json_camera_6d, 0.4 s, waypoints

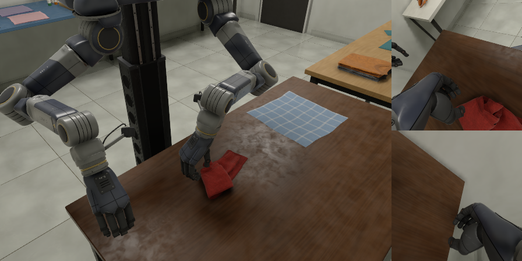R -175 210 702, 1 81 59, 59 47 -65, 28, tips 15 25 124, 21 69 125, 4 68 125, -12 69 122, -28 71 109. L 13 110 894, 31 69 65, 88 -47 8, 25, tips 15 -27 124, 21 -67 125, 4 -67 125, -13 -67 121, -27 -70 109. Base. Camera 835, -1 -81 -59
{"right": {"position": [-0.175, 0.210, 0.702], "rotation": [0.804, -0.356, 0.476, 0.595, 0.471, -0.652], "gripper": 0.028, "thumb": [0.015, 0.025, 0.124], "index": [0.021, 0.069, 0.125], "middle": [0.004, 0.068, 0.125], "ring": [-0.012, 0.069, 0.122], "little": [-0.028, 0.071, 0.109]}, "left": {"position": [0.013, 0.110, 0.894], "rotation": [-0.359, -0.553, 0.752, 0.881, -0.467, 0.077], "gripper": 0.025, "thumb": [0.015, -0.027, 0.124], "index": [0.021, -0.067, 0.125], "middle": [0.004, -0.067, 0.125], "ring": [-0.013, -0.067, 0.121], "little": [-0.027, -0.070, 0.109]}, "base": [0.000, 0.000, 0.000]}

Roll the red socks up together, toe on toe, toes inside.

{"right": {"position": [-0.175, 0.211, 0.702], "rotation": [0.804, -0.357, 0.476, 0.595, 0.471, -0.651], "gripper": 0.028, "thumb": [0.015, 0.025, 0.124], "index": [0.021, 0.069, 0.125], "middle": [0.004, 0.068, 0.125], "ring": [-0.012, 0.069, 0.122], "little": [-0.028, 0.071, 0.109]}, "left": {"position": [0.019, 0.126, 0.910], "rotation": [-0.342, -0.557, 0.757, 0.887, -0.457, 0.065], "gripper": 0.033, "thumb": [0.015, -0.023, 0.124], "index": [0.021, -0.070, 0.125], "middle": [0.004, -0.071, 0.125], "ring": [-0.013, -0.071, 0.121], "little": [-0.027, -0.073, 0.109]}, "base": [0.000, 0.000, 0.000]}
